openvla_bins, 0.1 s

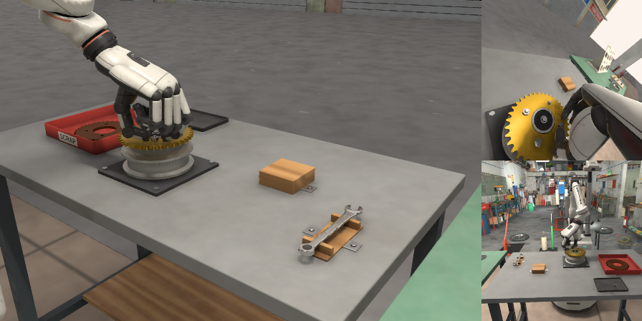R -167 -36 930, 0 92 38, 99 4 -10, 8, tips 24 46 155, 25 88 157, 9 62 105, -14 58 93, -30 56 84. Base. Camera 409, -1 -92 -39

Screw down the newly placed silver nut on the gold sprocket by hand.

128 128 128 127 103 118 13 128 128 128 128 128 128 128 128 128 128 128 128 128 128 128 128 128 128
